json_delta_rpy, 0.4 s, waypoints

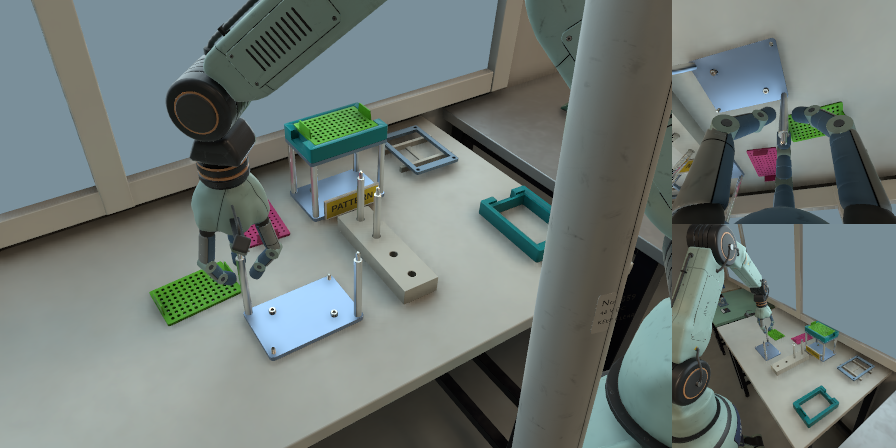R 286 427 100, 1 0 -100, 46 89 0, 22, tips 0 -19 147, 17 9 147, -16 9 146. Base. Camera -291 432 634, 75 -18 -64, -25 -97 -2

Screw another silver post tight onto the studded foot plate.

{"arm": {"position": {"x": 0.7, "y": -0.6, "z": 0.2}, "rotation": {"roll": -0.1, "pitch": 0.4, "yaw": 53.9}, "grip": 0.15, "thumb": {"thumb_x": 0.0, "thumb_y": 0.8, "thumb_z": -0.9}, "index": {"index_x": -0.2, "index_y": 0.0, "index_z": 0.0}, "middle": {"middle_x": 0.2, "middle_y": 0.0, "middle_z": 0.0}}}
